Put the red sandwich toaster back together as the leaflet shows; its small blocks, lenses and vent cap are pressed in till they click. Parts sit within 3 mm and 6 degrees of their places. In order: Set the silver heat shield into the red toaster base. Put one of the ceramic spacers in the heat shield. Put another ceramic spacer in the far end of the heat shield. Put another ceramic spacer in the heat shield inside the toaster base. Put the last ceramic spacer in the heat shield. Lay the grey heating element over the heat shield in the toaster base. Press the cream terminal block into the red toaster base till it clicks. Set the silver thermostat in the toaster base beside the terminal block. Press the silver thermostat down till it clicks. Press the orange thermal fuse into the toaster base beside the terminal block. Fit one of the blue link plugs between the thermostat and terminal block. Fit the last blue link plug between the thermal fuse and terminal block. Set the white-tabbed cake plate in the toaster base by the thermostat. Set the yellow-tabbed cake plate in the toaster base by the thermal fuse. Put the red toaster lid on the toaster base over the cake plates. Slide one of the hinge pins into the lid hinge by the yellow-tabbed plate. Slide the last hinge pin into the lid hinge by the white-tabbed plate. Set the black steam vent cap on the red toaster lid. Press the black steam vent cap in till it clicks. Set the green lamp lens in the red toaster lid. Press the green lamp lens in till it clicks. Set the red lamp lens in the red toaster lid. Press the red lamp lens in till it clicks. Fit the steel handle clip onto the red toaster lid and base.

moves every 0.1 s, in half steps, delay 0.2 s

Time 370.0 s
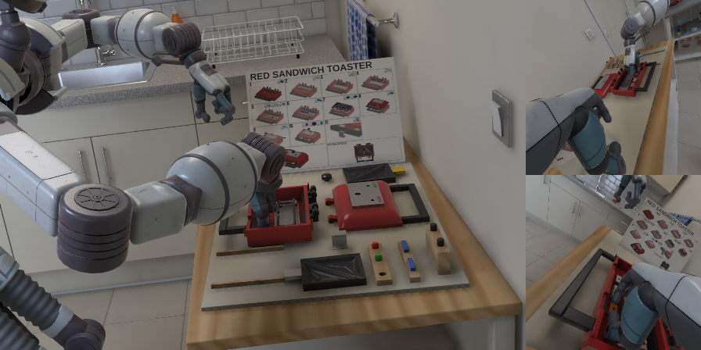C520 R482678642499600504511496599006t524537634i528573636m509556578e419615523 L451640737500600500426500567028t524475634i524408636m509446592e349580832

hold
R504504500t502517493i502485492
R502504498t500502499i500498499
Rt500499500i500501500
hold
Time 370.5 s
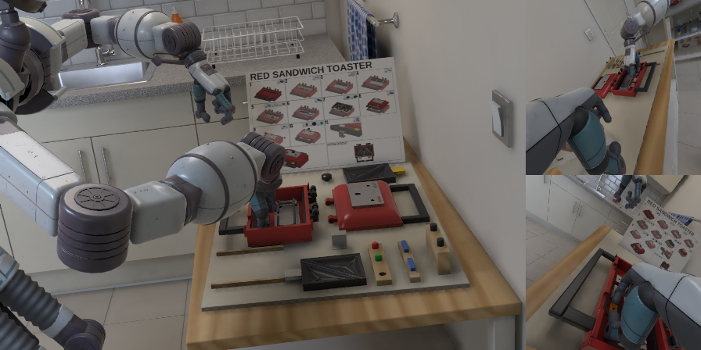C520 R482678642499600504511496599006t524537634i528573636m509556578e419615523 L451640737500600500426500567028t524475634i524408636m509446592e349580832

R502502500t500498500i500501500
Rt500498500i500502500
Rt500495500i499506500
Rt500497500i499506500
R500498500t500499500
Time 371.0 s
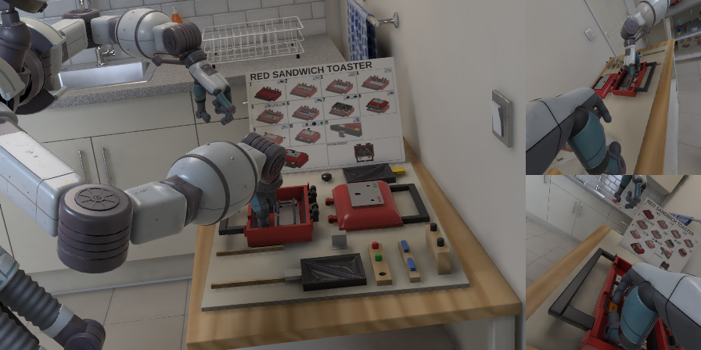C520 R482678642499600504511496599008t524536634i528574635m509556578e419615523 L451640737500600500426500567028t524475634i524408636m509446592e349580832

R502478498t500498500i499509501m500499505
R510454495t500495500i498512500m500499507
R529438482500502500500t500492500i498511500m500501509e508468497
R550438470498506500500t500492500m500500508e510466499
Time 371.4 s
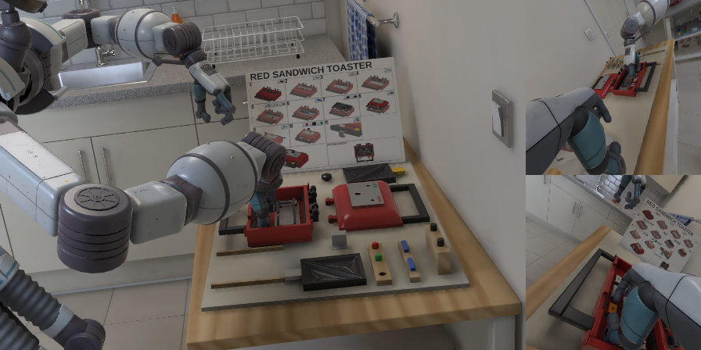C520 R482676641499600504511496599014t524533634i527581635m509555579e419614523 L451640737500600500426500567028t524475634i524408636m509446592e349580832

R573458459498508500500t500496500m499500507e512476503
R584484454500510502500e513490509
R590498449500510500500m500500503e515496513
R592498449498510498500e517496515
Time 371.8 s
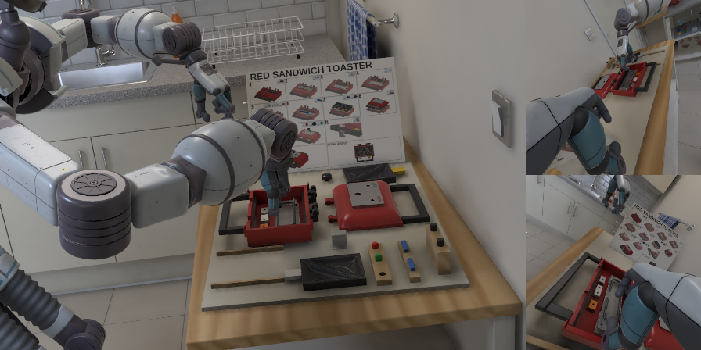C520 R492664636499600503514497599028t524524633i525592635m509555590e421608523 L451640737500600500426500567028t524475634i524408636m509446592e349580832

R590500449498510498500e521496520
R590502451498510498500e524496524
R592500449498510498500e526496526
R590502451498510500500e528498530
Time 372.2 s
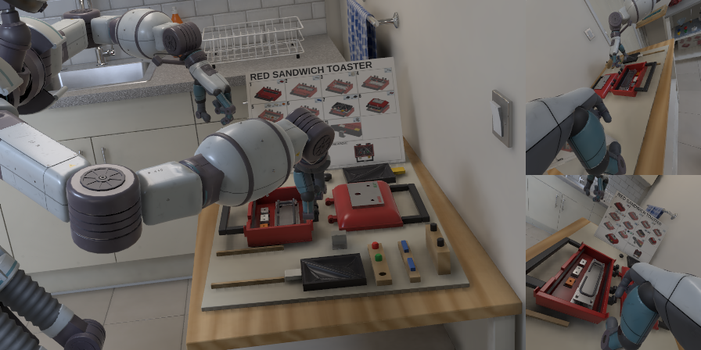C520 R512664624499600503522497598028t524525633i525592635m509555593e424607526 L451640737500600500426500567028t524475634i524408636m509446592e349580832

R592502449498510498500e530496534
R592500451498510498500e533494541
R590502451496510498500e535494545
R588508450496510498500e536492549
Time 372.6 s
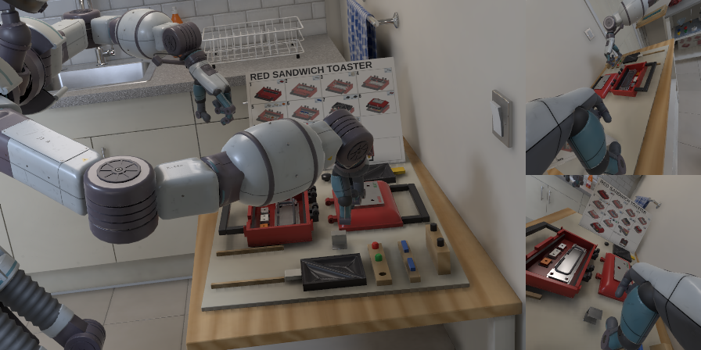C520 R531664613499600503528497596028t524525633i525592635m509555593e431607533 L451640737500600500426500567028t524475634i524408636m509446592e349580832

R582522456498510498500
R569538463498508498500
R542548477
R519544489
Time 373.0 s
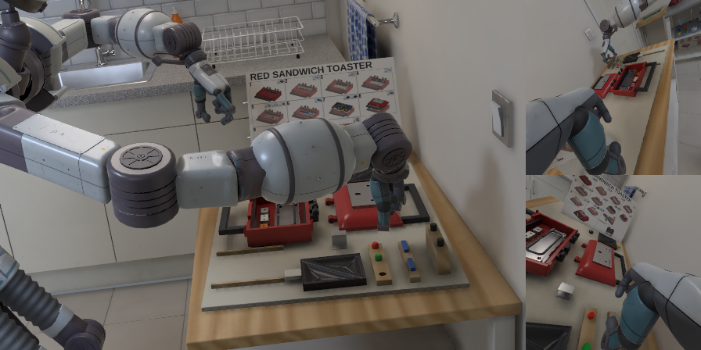C520 R550665602500600502535498593028t524525633i525592635m509555593e439606544 L451640737500600500426500567028t524475634i524408636m509446592e349580832

R504528498
R500508500498502498500
R500498500
hold
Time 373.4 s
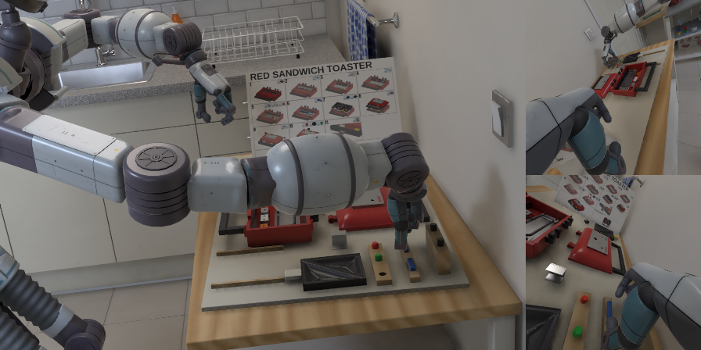C520 R556674598500600502537498593028t524525633i525592635m509555593e442609551 L451640737500600500426500567028t524475634i524408636m509446592e349580832

hold
hold
R500502502500490500500
R500502502500480500500
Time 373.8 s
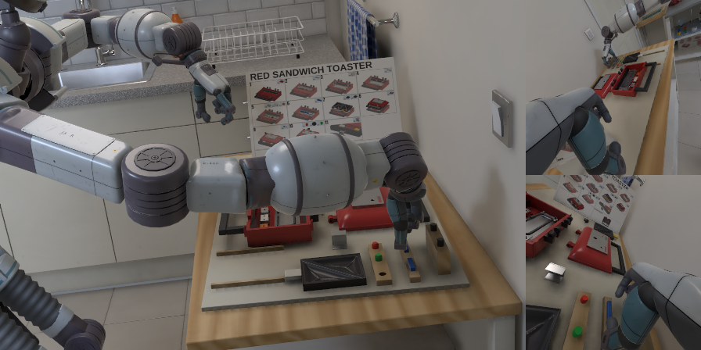C520 R556674598501600501538499593028t524525633i525592635m509555593e441609550 L451640737500600500426500567028t524475634i524408636m509446592e349580832

R502502502500472500500
R502502502500468500500
R500502504500468500500
R500504502500472500500
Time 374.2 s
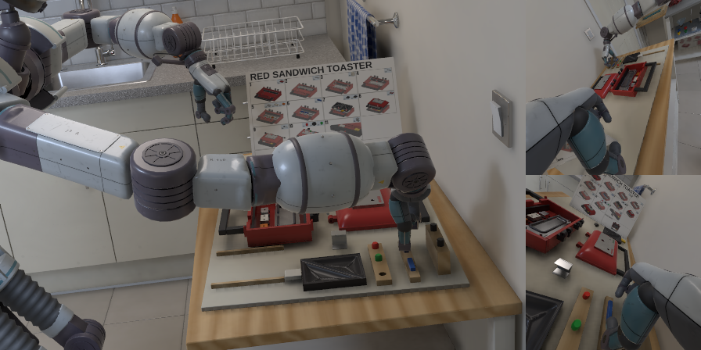C520 R556674598501600502522498597028t524525633i525592635m509555593e444609556 L451640737500600500426500567028t524475634i524408636m509446592e349580832

R500506500500480502500
R498510502498488502500
R500516502
R500520500
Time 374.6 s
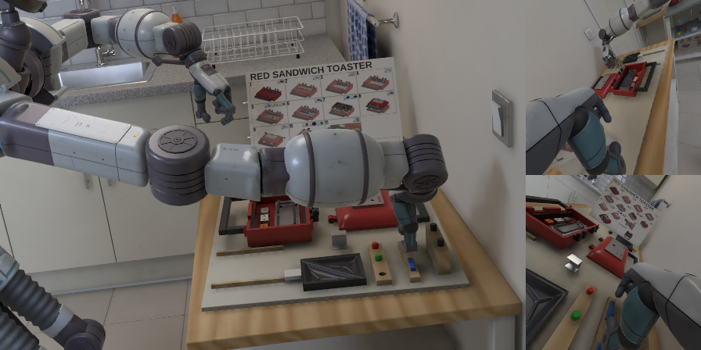C520 R555676599500600502504498600028t524525633i525592635m509555593e450607567 L451640737500600500426500567028t524475634i524408636m509446592e349580832

R500514500500500500500
hold
hold
hold
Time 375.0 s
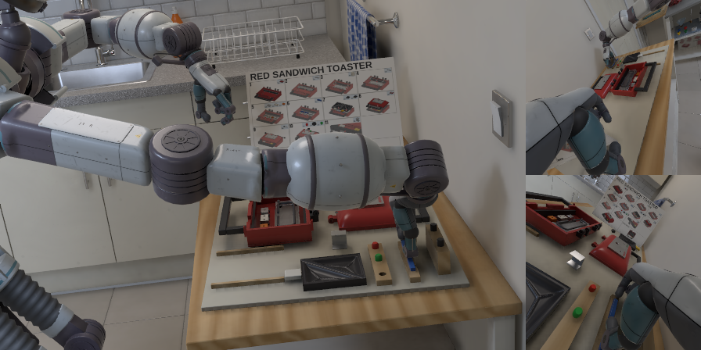C520 R555679599500600502503498600028t524525633i525592635m509555593e450608571 L451640737500600500426500567028t524475634i524408636m509446592e349580832

hold
Rt500502500i500498500
Rt500505500i500495500
Rt500505500
Rt500505500i501495500
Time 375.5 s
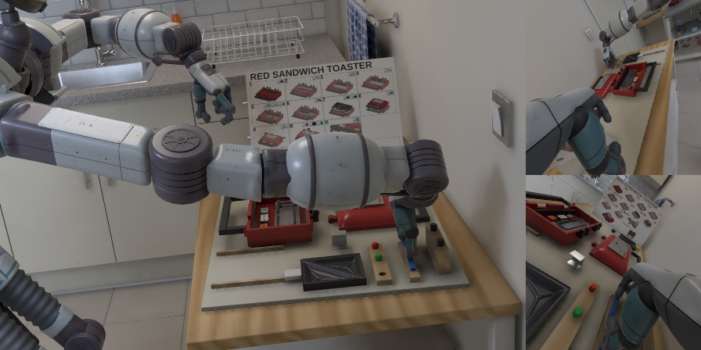C520 R555679599500600501503499600027t524525633i525591635m509555593e450608571 L451640737500600500426500567028t524475634i524408636m509446592e349580832

Rt500499500i501495500
Rt500501499i500497499m500500499
Rt500502499m500500498
R500500500t500506499i500497499m500500497
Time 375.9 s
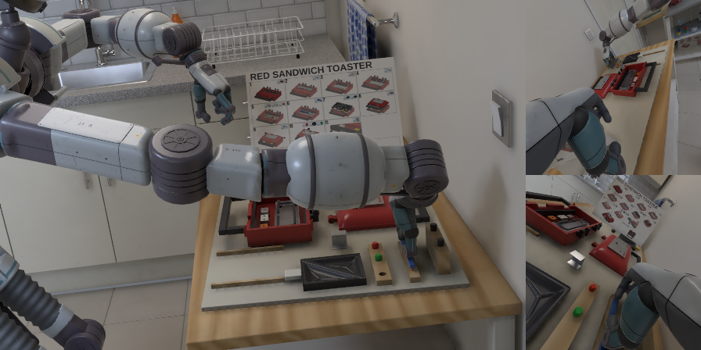C520 R555678599500600501503499600022t524528634i525586636m509555593e450608571 L451640737500600500426500567028t524475634i524408636m509446592e349580832

R500498500m500500497
R500496500m500500497
R500494502t501505498i501495498m500500497
R500488502t501506498i501494498m500500497
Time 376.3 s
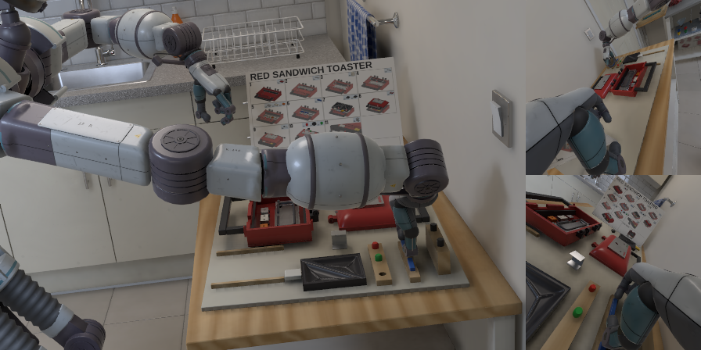C520 R555678599500600502503498600021t524528634i525586635m509555590e450608570 L451640737500600500426500567028t524475634i524408636m509446592e349580832

R500478502
R500466500t500507498i501492498m500500498
R498458502e496478476
R481448511t500509497i501491497m500500498e482482445
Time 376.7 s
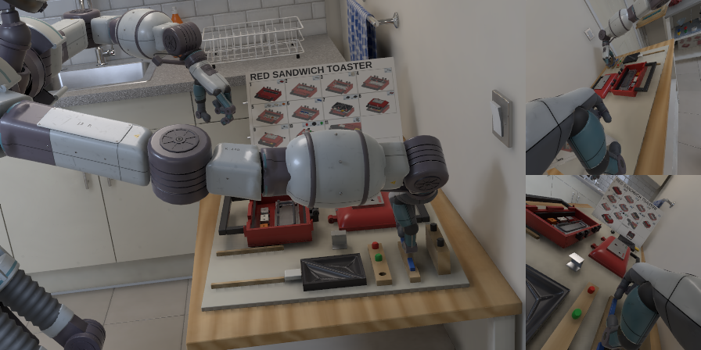C520 R555676599500600502503498600021t524528634i525586636m509555587e450607569 L451640737500600500426500567028t524475634i524408636m509446592e349580832

R458444519e468492419
R434460529t501510497i502490496m500500498e453506404
R413482540e447518406
R402500547e444520414
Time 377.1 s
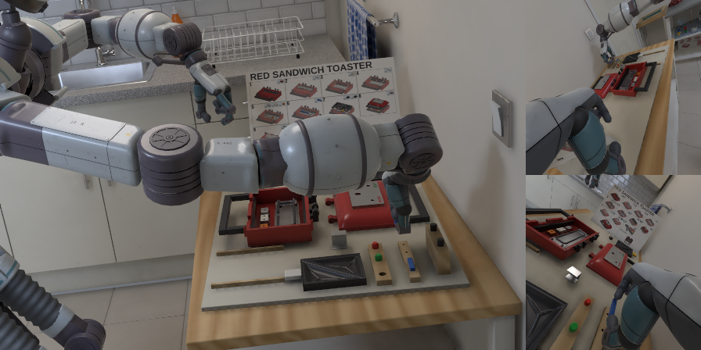C520 R552665602500600501503499600021t524528634i525586636m509555585e447604558 L451640737500600500426500567028t524475634i524408636m509446592e349580832

R402500551t501512496i502488495m500500499e447514426
R400502551e452514438
R400502551t501513496i502487495m500500498e456512447
R404500553e463508457
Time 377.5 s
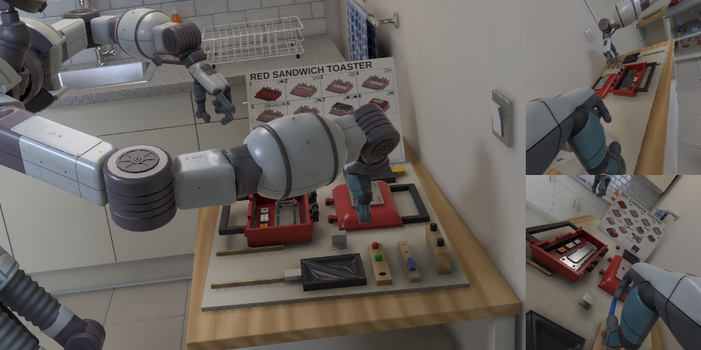C520 R532663611501600501503499600021t524528634i526586636m509555583e435607539 L451640737500600500426500567028t524475634i524408636m509446592e349580832

R406502555t501514495i502486494m500501498e468508466
R407500559e474508474
R411502566t501516495i502485494m500501498e481506483
R418502572e492506493
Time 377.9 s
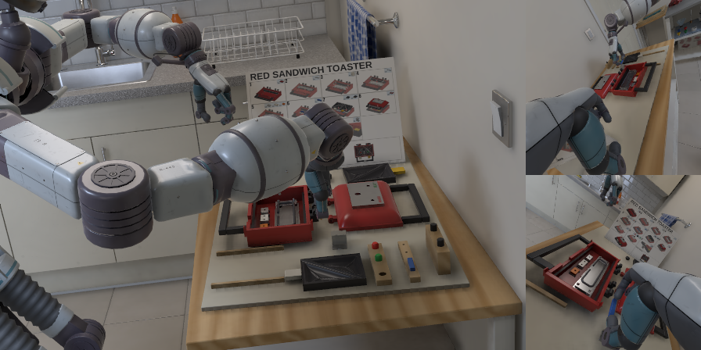C520 R512663623501600501503499600021t524528634i526586636m509555581e427608529 L451640737500600500426500567028t524475634i524408636m509446592e349580832

R424502579e502508504
R435500587e513510517
R445500592e524508530
R455514589e527512536
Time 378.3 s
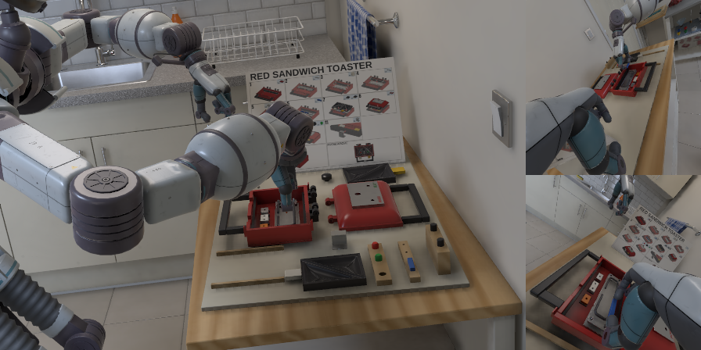C520 R494663638500600502503498600022t524528634i525586636m509556579e425609527 L451640737500600500426500567028t524475634i524408636m509446592e349580832

R464526576e523518536
R476538548e512522525
R488540523
R496528506
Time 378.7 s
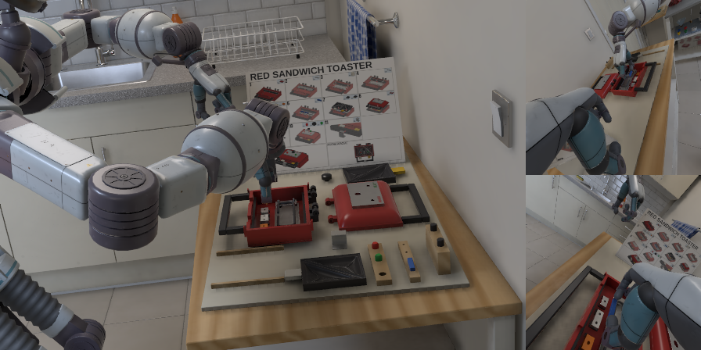C520 R484666657500600502503498600022t524528634i525586636m509556579e430612534 L451640737500600500426500567028t524475634i524408636m509446592e349580832

R498512502
hold
R500500500
hold
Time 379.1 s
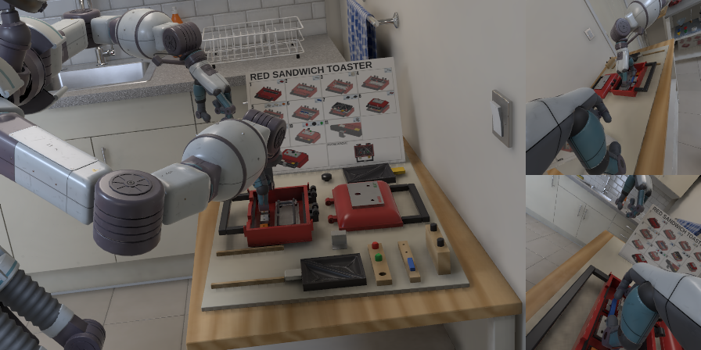C520 R482671660500600502503498600022t524528634i525586636m509556579e430615536 L451640737500600500426500567028t524475634i524408636m509446592e349580832

hold
R502504498502502506500
R504508498503504510500
R504508498503504512500
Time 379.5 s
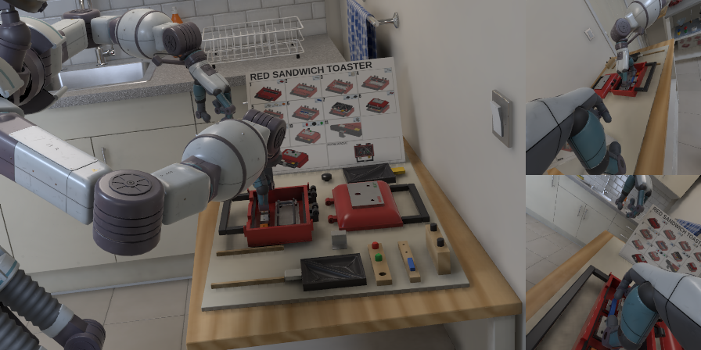C520 R482671660500600502503498600022t524528634i525586636m509556579e430615536 L451640737500600500426500567028t524475634i524408636m509446592e349580832

R502506498501504510500
R502504498502502506500
hold
hold
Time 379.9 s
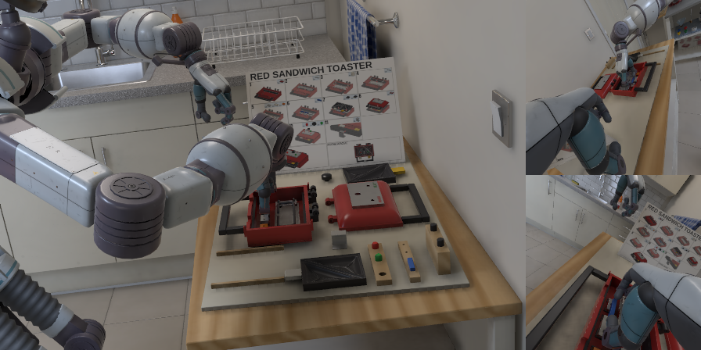C520 R482673660492600504506496600022t524528634i525586636m509556579e430617537 L451640737500600500426500567028t524475634i524408636m509446592e349580832

hold
hold
R500500500498500498500
R498500500499500492500
R496500500499500490500
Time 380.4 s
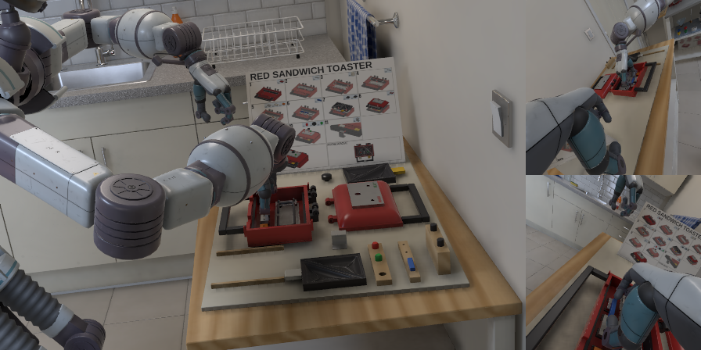C520 R482673660491600505506496600022t524528634i525586636m509556579e430617537 L451640737500600500426500567028t524475634i524408636m509446592e349580832

R498504498
R500506500
R500508500
R500510502
